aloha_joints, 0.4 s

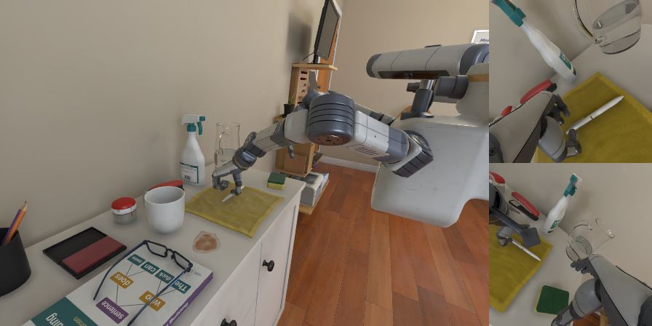R joints 108 12 -88 101 -109 91 -91, 439 55 143, 0 0 -100, 100 0 0, 96, tips 15 -12 123, 21 106 124, 4 106 125, -13 107 122, -28 104 102. L joints -55 130 37 99 75 -37 58, 531 254 27, 1 0 -100, -100 -1 -1, 15, tips 17 -26 106, 17 -68 107, 6 -43 74, -10 -40 66, -21 -39 59. Torso joints 439. Camera 145 854 396, 45 -83 -34, -87 -49 5
[-0.966, 2.261, 0.652, 1.727, 1.303, -0.640, 1.004, 0.15, 0.017, -0.026, 0.106, 0.017, -0.068, 0.107, 0.006, -0.043, 0.074, -0.010, -0.040, 0.066, -0.021, -0.039, 0.059, 1.887, 0.201, -1.542, 1.759, -1.895, 1.594, -1.591, 1.00, 0.015, -0.012, 0.123, 0.021, 0.106, 0.124, 0.004, 0.106, 0.125, -0.013, 0.107, 0.122, -0.028, 0.104, 0.102, 0.439]

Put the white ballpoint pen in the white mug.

[-0.974, 2.258, 0.651, 1.721, 1.304, -0.630, 0.996, 0.15, 0.018, -0.026, 0.106, 0.017, -0.068, 0.107, 0.006, -0.043, 0.074, -0.010, -0.040, 0.066, -0.021, -0.039, 0.060, 1.887, 0.201, -1.542, 1.758, -1.894, 1.594, -1.591, 1.00, 0.015, -0.012, 0.123, 0.021, 0.106, 0.124, 0.004, 0.106, 0.125, -0.013, 0.107, 0.122, -0.028, 0.104, 0.102, 0.439]
